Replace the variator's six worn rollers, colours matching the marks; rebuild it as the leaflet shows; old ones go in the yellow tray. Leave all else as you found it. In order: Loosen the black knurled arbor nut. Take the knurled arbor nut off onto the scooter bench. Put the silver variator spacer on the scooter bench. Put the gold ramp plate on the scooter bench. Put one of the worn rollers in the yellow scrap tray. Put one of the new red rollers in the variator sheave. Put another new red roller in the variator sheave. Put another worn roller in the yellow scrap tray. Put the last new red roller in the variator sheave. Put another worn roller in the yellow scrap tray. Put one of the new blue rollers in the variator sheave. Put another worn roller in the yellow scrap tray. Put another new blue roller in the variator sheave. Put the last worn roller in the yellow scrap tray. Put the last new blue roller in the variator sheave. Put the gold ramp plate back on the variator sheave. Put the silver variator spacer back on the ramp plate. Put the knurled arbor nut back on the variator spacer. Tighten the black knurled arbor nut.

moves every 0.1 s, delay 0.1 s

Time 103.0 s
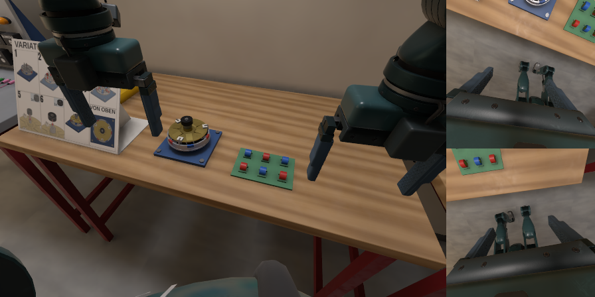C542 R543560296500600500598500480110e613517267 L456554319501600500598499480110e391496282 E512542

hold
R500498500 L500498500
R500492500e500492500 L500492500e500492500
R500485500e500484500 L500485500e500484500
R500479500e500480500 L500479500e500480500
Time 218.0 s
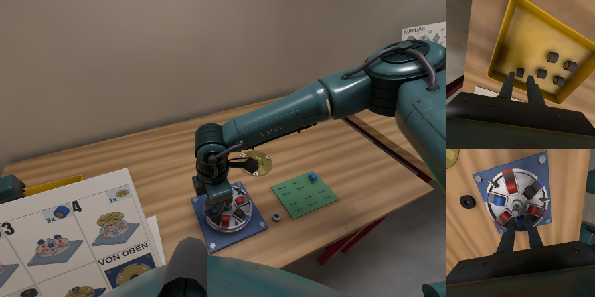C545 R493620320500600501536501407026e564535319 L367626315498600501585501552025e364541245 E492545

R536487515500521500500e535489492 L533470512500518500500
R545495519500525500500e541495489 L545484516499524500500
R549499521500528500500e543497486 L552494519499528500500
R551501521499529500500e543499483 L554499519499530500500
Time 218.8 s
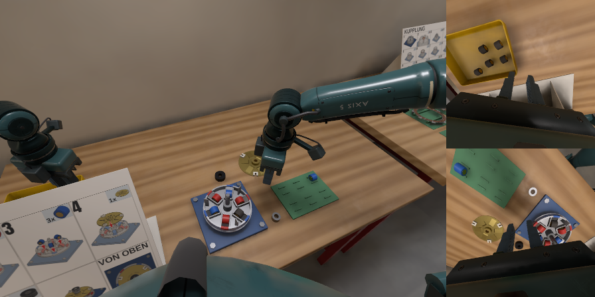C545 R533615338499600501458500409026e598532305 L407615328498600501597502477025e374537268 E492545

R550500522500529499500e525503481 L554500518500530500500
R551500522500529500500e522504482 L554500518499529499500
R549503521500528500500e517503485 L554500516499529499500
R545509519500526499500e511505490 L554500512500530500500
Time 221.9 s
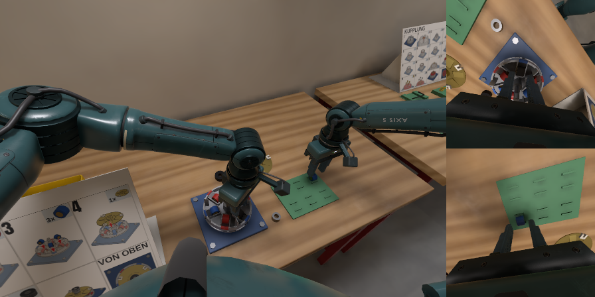C545 R570634354500600501408500461034e606542299 L508627317498600501438500422025e439548305 E492545

R500511500 L500512500e501505499
R500506499 L500506500
hold
R500500500
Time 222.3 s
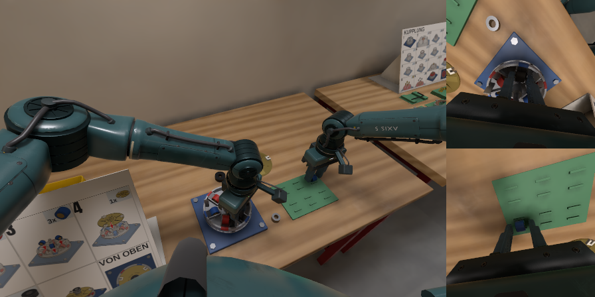C545 R570640354500600501408500461034e605544300 L508632318498600501438500422025e439550304 E492545

hold
R500500500500500501466 L500500500500500499474
hold
hold
hold
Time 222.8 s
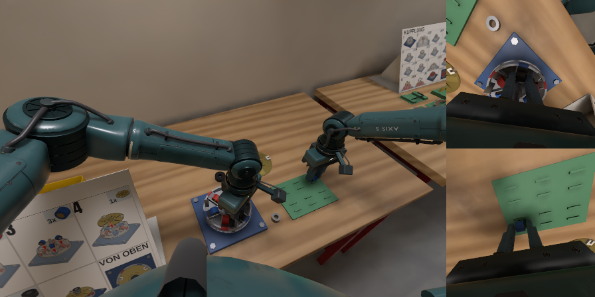C545 R570640354499600501408499461018e606544300 L508632318499600501438501422017e439550304 E492545

hold
hold
R500498500 L500498500
R500491500 L500491500
R500481501 L500481500
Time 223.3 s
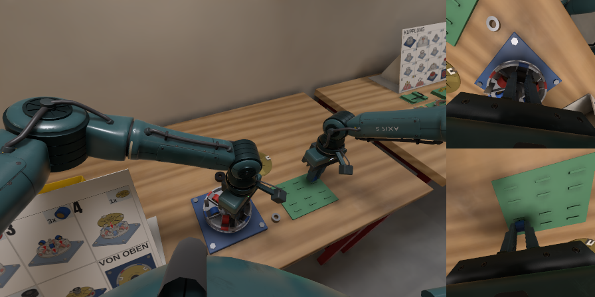C545 R570639353499600500408499461017e606543299 L508631318499600501438500422016e438549304 E492545

R499468500500498500500 L498468501500498500500
R496457498500495500500 L494459504500496501500
R491454495500486499500e506490494 L484464509500491501500e483476499
R487458493499478499500e504483494 L472474514500484500500e475481497
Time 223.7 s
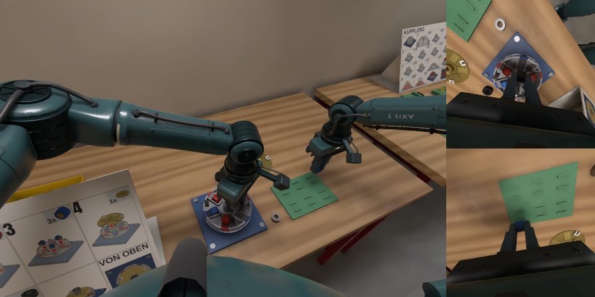C545 R569623353499600501411500455017e610538295 L506617319499600502442501419016e434540305 E492545

R484471491499473500500e500484498 L460487521500477499500e466490495
R481484490500470500500 L452496525499472500500e464496493
R481494490500469500500 L448501527499470500500e464500491
R482498490500470500500 L447501526500470500500e465498489
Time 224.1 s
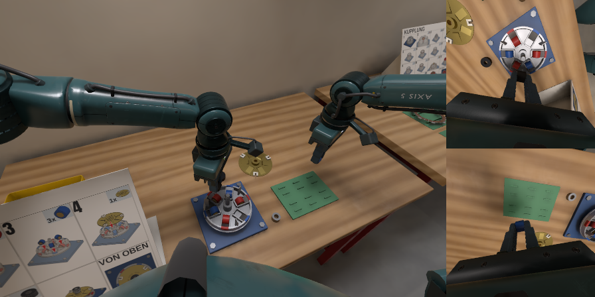C545 R562612349500600501438501422017e610533295 L487611328499600501476501403016e417537301 E492545

R482500489500470500500 L447501523501470500500
R482499489500470500500 L447500520501469500500
R482500490499470500500 L446500515500469501500
R482500490499469501500 L445500511500470501500e470499483
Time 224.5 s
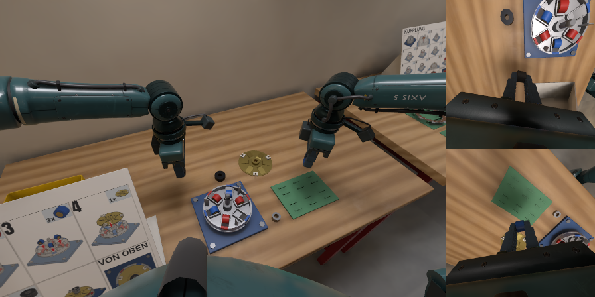C545 R554611344500600501480501402017e608532297 L464611338499600502523502403016e402537295 E492545

R482500490500470501500 L445500507500470500500e469497480
R482500490500470500500 L444500502500469500500e469496477
R482500489500470500500e492497507 L443500497500469500500e469498474
R482500489500470500500 L443501493500470500500e470500473
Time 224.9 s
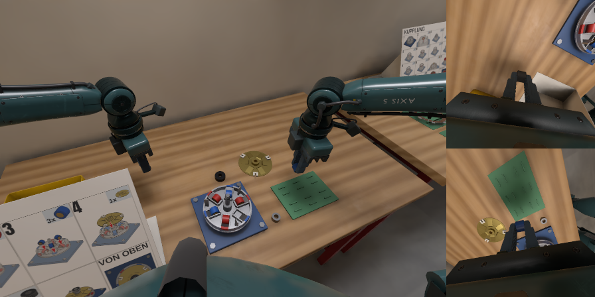C545 R545611339500600500527500404017e605531300 L439611341499600501566502425016e388536285 E492545

R482499490500469500500 L443500490500470500500e471500470
R482500490500470500500 L442500489500470500500e473500468
R482500489500470500500 L442500488500470500500e476500468
R482499490500470500500 L442500488500469500500e479502469
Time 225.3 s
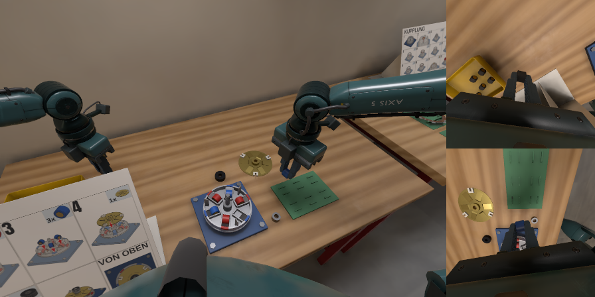C545 R538611335500600500563501423017e602531302 L416611337499600501590501457016e378536274 E492545

R482500490500470500500 L442500488500469501500e483502472
R482500490500470500500 L442500488500470501500e485502472
R482500490500470501500 L443500488500470500500e488502475
R482500489500469501500 L443501488500470500500e491502480
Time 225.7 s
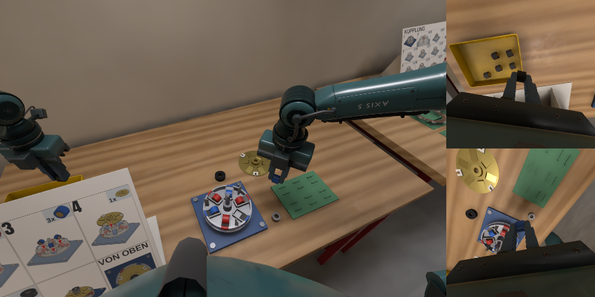C545 R530611331500600501592500460017e597531306 L390611332499600501600501504016e370537261 E492545

R483500489500469500500 L446506490500472500500
R482500490500470500500 L453513490500475500500
R482500490500470500500 L466526492500482501500
R482499490500470500500 L480534496500490501500
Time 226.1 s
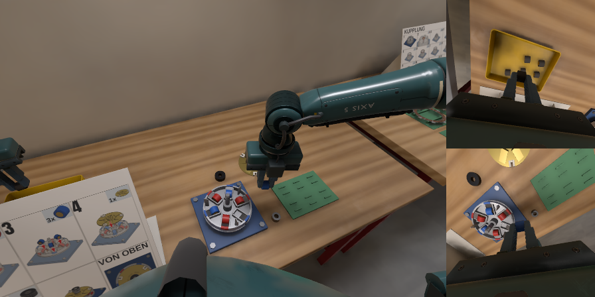C545 R521611325499600500599501512017e590531310 L365615327499600501587500549016e367540254 E492545

R482500490500470500500 L491531498500495501500
R483501490500469500500e484498507 L498521500
R483503489500469500500e484498507 L500511500
R483508490500471500500
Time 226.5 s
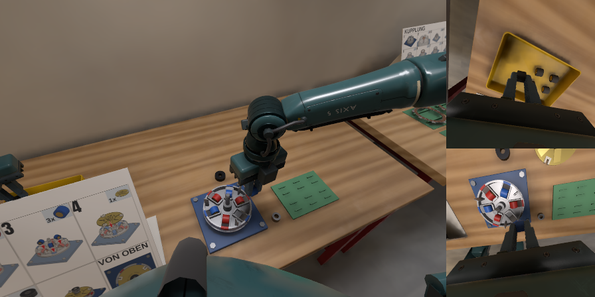C545 R513611321500600500583500556017e583530313 L361627326498600501584501554016e368543256 E492545

R486520492500477500500
R491530494500484500500
R495528497500492500500
R498520499
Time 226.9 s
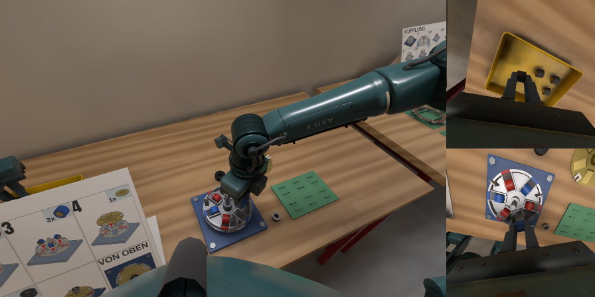C545 R508621317500600500561500579017e577537316 L361627326498600501584501554016e368544256 E492545

R500510500
R501503500500500501500
hold
hold
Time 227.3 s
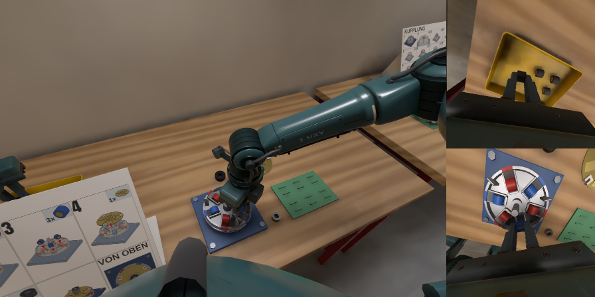C545 R508625318499600500560500580017e577538316 L361627326498600501584501554016e368544256 E492545

hold
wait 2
R499503500500499499500 L500506499
R499507501 L500513499501500499500
R500510501500500499500 L500519499e502503505
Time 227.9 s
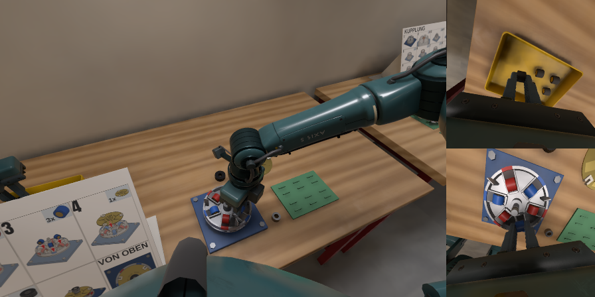C545 R507625318500600500560500580017e576538317 L361628326498600501584501554016e368544256 E492545

R500510500 L501522499e503506506
R500509500 L501519500e503508506
R500508500 L500514499
L500507500
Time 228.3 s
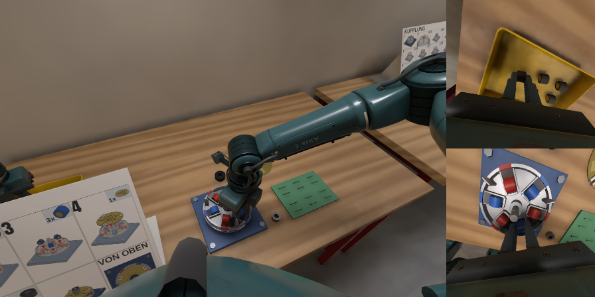C545 R507630318501600500560499580017e575541317 L362637326499600502584500554016e369547258 E492545

R500502500
hold
R500500500
R500500500500500500510 L500501500500500500510
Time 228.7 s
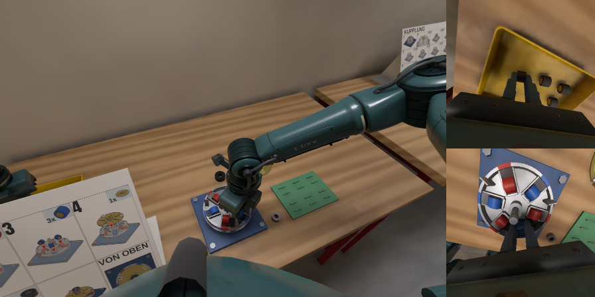C545 R507631318500600500560500580017e574542317 L362639326499600502584500554016e369548259 E492545

R500500500500500500509 L500501500500500500509
hold
hold
R500498500 L500498500
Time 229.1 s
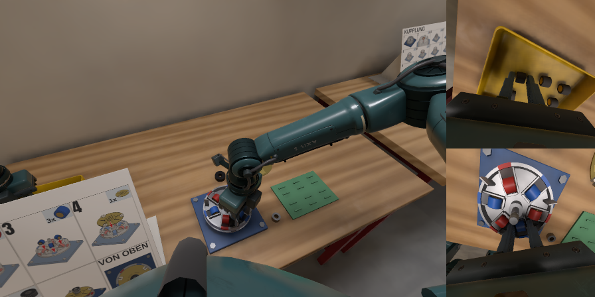C545 R507631318500600500560500580026e574542317 L362639326499600502584500554025e369548259 E492545

R500492500 L500493500
R500484501 L499485500
R501473503500502500500 L500474500
R502466508501504500500 L500464500
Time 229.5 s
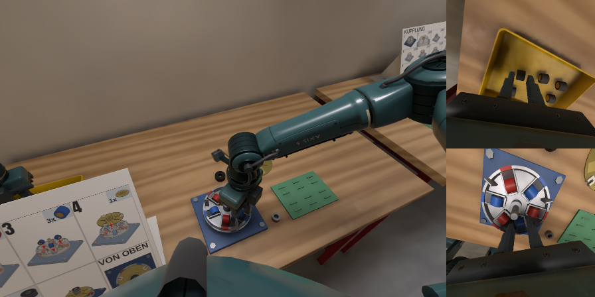C545 R507624318500600500561500579026e576538316 L361633326499600502584500554025e368545256 E492545

R506472519500510500500 L500457501
R510482530500516500500e508488496 L500455500e497483490
R514491542500522500500 L500457501
R516497550500527500500 L500462500
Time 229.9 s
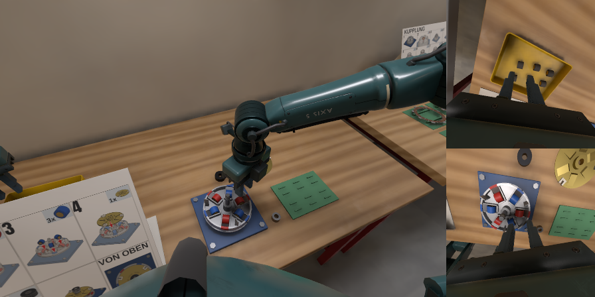C545 R511615328500600501574499567026e579533315 L361615326499600502584500554025e367540253 E492545

R517501553500529500500 L500472500
R518501554501529499510 L499483500
R518500554501528499500 L500492501
R517502552501527500500
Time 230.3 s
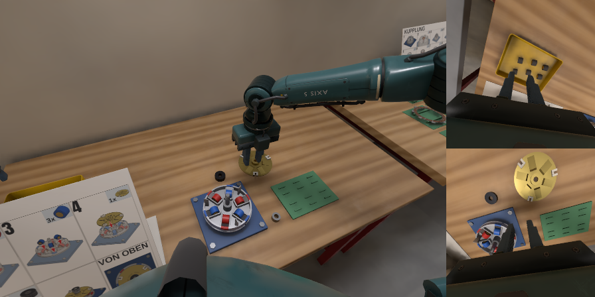C545 R519615355501600500597499523035e579536315 L361604326499600502584500554025e366537250 E492545

R514511545501524500500 L500500500
R512521536501520500500
R508531523501512500500
R504536513501506500500
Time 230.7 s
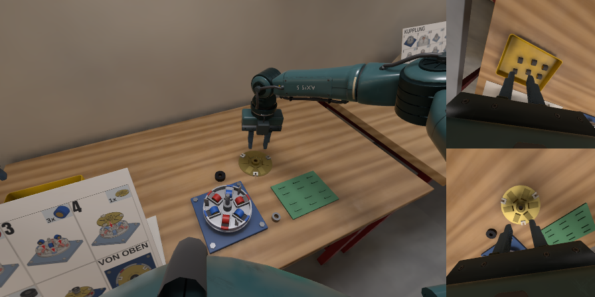C545 R525623371500600500600500493036e573544317 L361604326499600502584500554025e366537250 E492545

R501531505
R500521501
R500510500
hold
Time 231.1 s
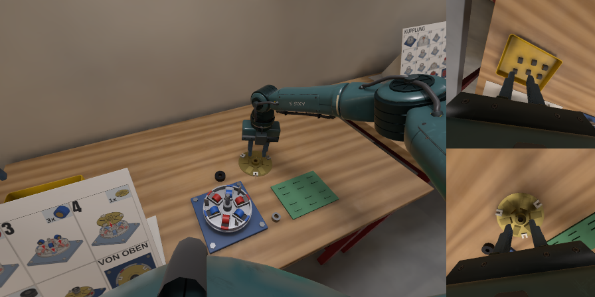C545 R525633372500600500600500491036e570550318 L361604326499600502584500554025e366537250 E492545

R499500500
hold
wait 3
R500504500500501500500
R500510500
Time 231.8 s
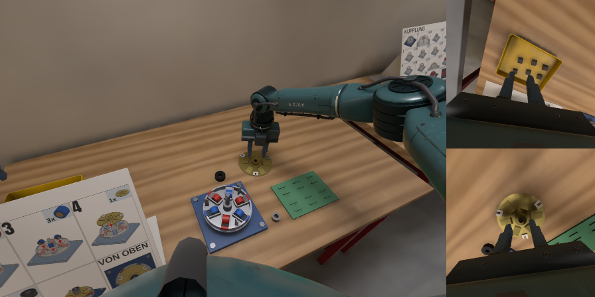C545 R525633372500600501600500491036e569550318 L361604326499600502584500554025e366537250 E492545

R501515500499501500500
R501517500
R500514500500501500500
R499510500e495503500
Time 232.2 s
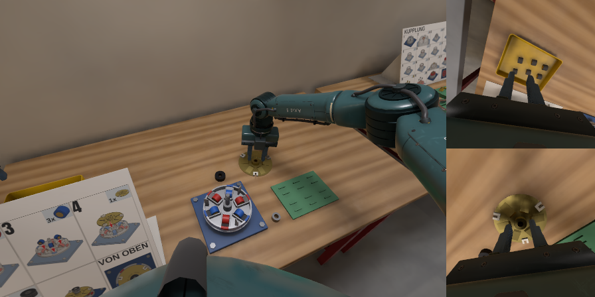C545 R525639372500600500599500490036e568553318 L361604326499600502584500554025e366537250 E492545

R500506500
L500500500
hold
hold
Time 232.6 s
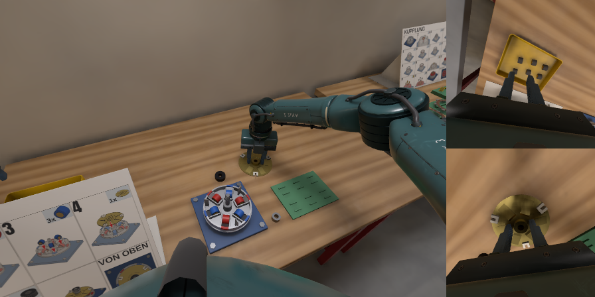C545 R525642372500600500599500489036e566555318 L361604326499600502584500554025e366537250 E492545

R500500500500500500464
hold
hold
hold
R500496500
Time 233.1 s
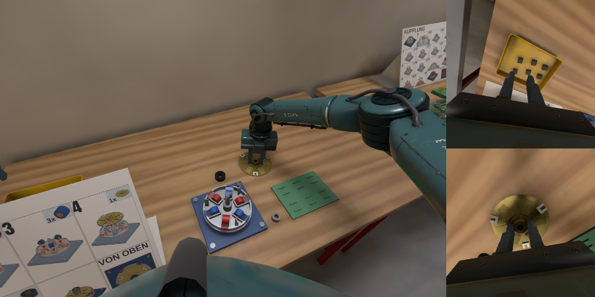C545 R525642372500600500599500489028e566555318 L361604326499600502584500554025e366537250 E492545

R500488500
R500474501
R500461501
R499453499
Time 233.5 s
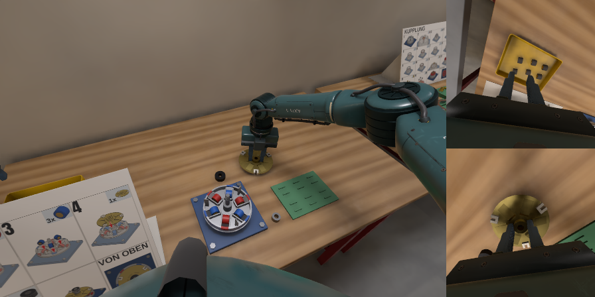C545 R525634372500600500599500489027e570548318 L361604326499600502584500554025e366537250 E492545

R498450496500499500500
R493456488500496500500
R486467476500493500500
R481480465499490500500e509481496
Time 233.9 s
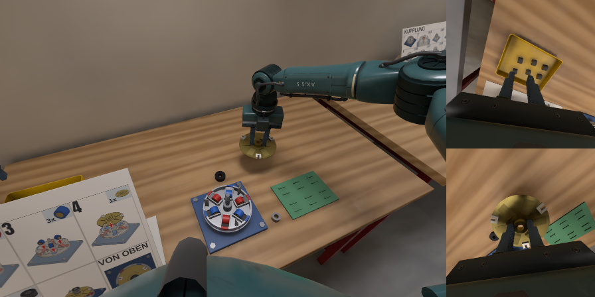C545 R523614368500600501600500494027e575537317 L361604326499600502584500554025e366537250 E492545

R478491458499487500500e506487497
R476497454499486500500e503491498
R475499453499486500500e498494500
R475499453500486500500e494493501
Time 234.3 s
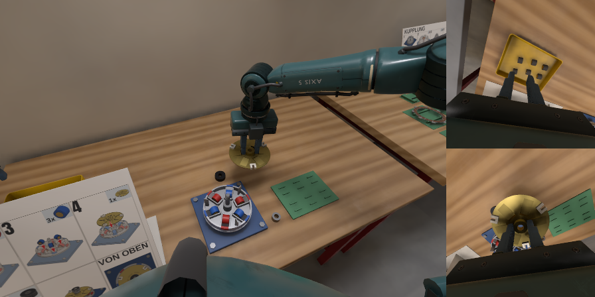C545 R513610349500600500599500513027e577532316 L361604326499600502584500554025e366537250 E492545

R475500453500486501500e490494502
R477500456499487501500
R480501462499489500500
R485504473500492500500
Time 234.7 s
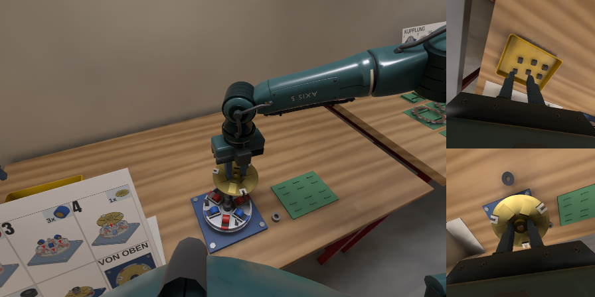C545 R503611330500600500594500533027e572530317 L361604326499600502584500554025e366537250 E492545

R492509485500496500500
R497510494499498500500
R499505498
hold
